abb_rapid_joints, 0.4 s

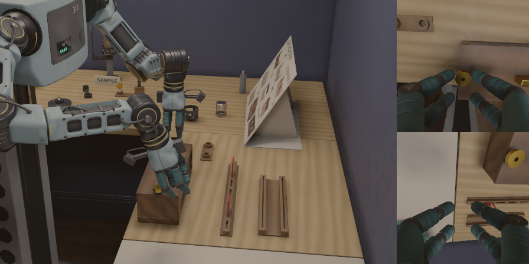R joints 47 62 -56 105 70 -68 -67, 517 -258 173, 30 22 -93, -28 95 14, 21, tips 19 -19 131, 19 19 131, -19 19 131, -19 -19 131. L joints 28 20 -45 112 37 -115 156, 390 88 139, 0 0 -100, 20 -98 -1, 21, tips 18 19 131, 19 -19 131, -19 -19 131, -19 19 131. Torso joints 789. Base. Camera 880 -1380 895, -24 86 -44, 96 28 1
T_ROB_R: MoveAbsJ [47.4,62.5,-56.2,105.3,70.3,-67.6,-67.5], vmax, fine, tool0;
T_ROB_R: g_MoveTo 21.3;
T_ROB_R: Set_thumb [18.6,-18.8,130.8];
T_ROB_R: Set_index [18.6,18.7,131.0];
T_ROB_R: Set_middle [-18.6,19.1,131.4];
T_ROB_R: Set_ring [-18.6,-19.4,130.9];
T_ROB_L: MoveAbsJ [27.6,20.0,-44.6,112.2,36.6,-115.3,156.5], vmax, fine, tool0;
T_ROB_L: g_MoveTo 21.3;
T_ROB_L: Set_thumb [18.5,18.9,131.0];
T_ROB_L: Set_index [18.6,-18.6,131.0];
T_ROB_L: Set_middle [-18.6,-19.0,131.3];
T_ROB_L: Set_ring [-18.6,18.6,131.1];
Set_torso [789.1];
Set_base [0.0,0.0,0.0];

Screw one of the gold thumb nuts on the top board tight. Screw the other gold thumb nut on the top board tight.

T_ROB_R: MoveAbsJ [53.9,57.8,-63.8,106.4,69.3,-76.7,-101.1], vmax, fine, tool0;
T_ROB_R: g_MoveTo 21.6;
T_ROB_R: Set_thumb [18.6,-19.0,130.4];
T_ROB_R: Set_index [18.6,18.7,131.1];
T_ROB_R: Set_middle [-18.6,19.0,131.4];
T_ROB_R: Set_ring [-18.6,-19.8,131.0];
T_ROB_L: MoveAbsJ [27.5,20.0,-44.7,112.3,36.5,-115.2,156.4], vmax, fine, tool0;
T_ROB_L: Set_thumb [18.5,18.7,131.6];
T_ROB_L: Set_index [18.6,-18.9,131.1];
T_ROB_L: Set_middle [-18.6,-19.5,131.0];
T_ROB_L: Set_ring [-18.6,18.7,131.2];
Set_base [-0.1,0.0,0.0];
